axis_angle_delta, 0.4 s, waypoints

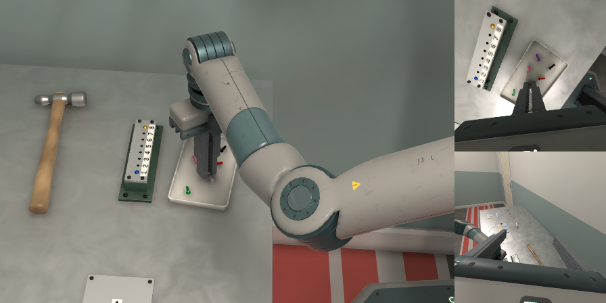R 639 -360 1310, 55 72 -43, 77 -63 -7, 128. L 548 -150 823, 0 2 -100, -89 -46 -1, 8. Camera 634 815 1839, -9 -70 -71, -100 9 4

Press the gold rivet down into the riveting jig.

right rotation: -0.85 -0.51 -0.14 0.1
left position: -1.3 0.3 0.2; rotation: 0.00 0.01 -1.00 42.2; gripper: 0.8
